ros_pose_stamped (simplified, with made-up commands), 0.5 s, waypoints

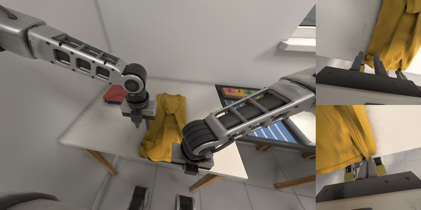R 251 -67 15, 0 -5 -100, -1 -100 5, 3. L 347 113 87, 0 -1 -100, -1 -100 1, 32. Base. Camera 120 14 438, 70 12 -70, 17 -99 0
right_pose: {position: {x: 0.2507, y: -0.0672, z: 0.0147}, orientation: {x: 1.000, y: -0.006, z: 0.000, w: 0.026}}
right_gripper: {position: 0.0033}
left_pose: {position: {x: 0.3470, y: 0.1126, z: 0.0873}, orientation: {x: 1.000, y: -0.003, z: 0.000, w: 0.003}}
left_gripper: {position: 0.0320}
base: {forward: 0.0000, left: 0.0000, turn_left: 0.000}

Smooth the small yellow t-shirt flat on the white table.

right_pose: {position: {x: 0.2507, y: -0.0672, z: 0.0143}, orientation: {x: 1.000, y: -0.006, z: 0.000, w: 0.026}}
right_gripper: {position: 0.0018}
left_pose: {position: {x: 0.3213, y: 0.1097, z: 0.0712}, orientation: {x: 1.000, y: -0.003, z: 0.000, w: 0.003}}
